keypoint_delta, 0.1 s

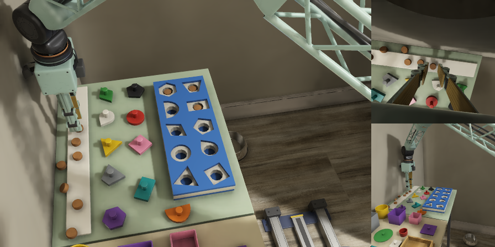R -316 806 652, -3 100 -1, -18 0 98, 34. Camera 1644, 0 79 62, 100 0 0

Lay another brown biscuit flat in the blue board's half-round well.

R500505500
